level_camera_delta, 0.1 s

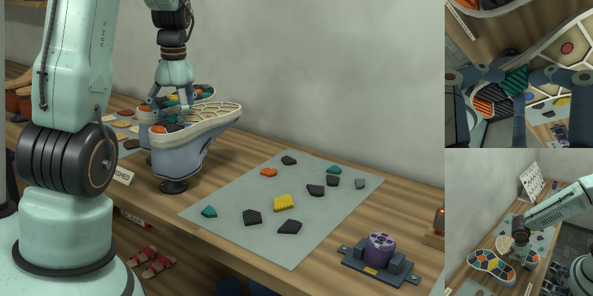R -114 376 1013, 0 100 0, 99 0 -11, 37, tips 0 -29 133, 20 12 131, -23 14 133. Base. Camera 542, 0 41 91, 100 0 0

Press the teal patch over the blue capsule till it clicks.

R500500500500500500503t500500500i504502501m499500500 B500500500
